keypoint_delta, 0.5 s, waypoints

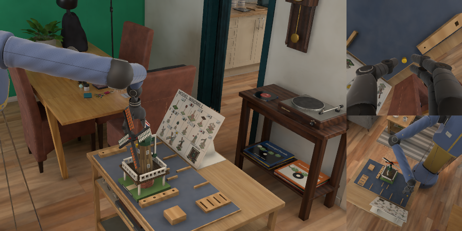R -161 1019 1825, 2 100 6, -98 1 21, 30, tips 0 -27 177, 15 26 178, -15 26 178. Base. Camera 1126, 2 44 90, 100 -4 0

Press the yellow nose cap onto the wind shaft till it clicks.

R519539537488503486479497487t500500499i500500500m500500499 B500500500
